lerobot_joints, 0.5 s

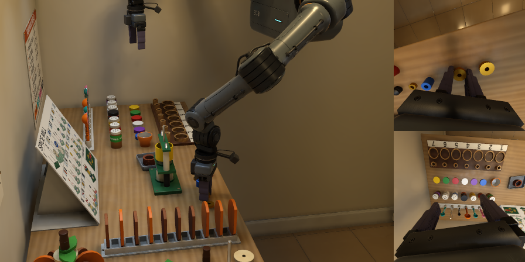R joints -13 121 -13 111 -54 19 117, 361 -534 344, 0 0 -100, 0 100 0, 94. L joints 67 25 -120 89 -50 -20 114, 373 145 13, 0 0 -100, 63 77 0, 29. Torso joints 674. Base. Camera 1014 1463 868, -38 -83 -40, -91 41 1
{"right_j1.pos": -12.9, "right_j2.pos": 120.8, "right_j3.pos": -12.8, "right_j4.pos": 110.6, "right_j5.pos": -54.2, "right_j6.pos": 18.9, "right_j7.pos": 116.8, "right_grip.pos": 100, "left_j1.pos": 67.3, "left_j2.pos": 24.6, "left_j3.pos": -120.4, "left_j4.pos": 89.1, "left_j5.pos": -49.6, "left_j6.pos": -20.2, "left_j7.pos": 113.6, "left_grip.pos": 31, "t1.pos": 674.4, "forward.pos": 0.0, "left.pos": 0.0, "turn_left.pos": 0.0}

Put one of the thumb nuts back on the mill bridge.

{"right_j1.pos": -12.9, "right_j2.pos": 120.7, "right_j3.pos": -12.8, "right_j4.pos": 110.6, "right_j5.pos": -54.2, "right_j6.pos": 18.9, "right_j7.pos": 116.8, "right_grip.pos": 100, "left_j1.pos": 69.5, "left_j2.pos": 26.5, "left_j3.pos": -118.7, "left_j4.pos": 93.6, "left_j5.pos": -53.0, "left_j6.pos": -20.7, "left_j7.pos": 116.5, "left_grip.pos": 0, "t1.pos": 674.6, "forward.pos": 0.0, "left.pos": 0.0, "turn_left.pos": 0.0}
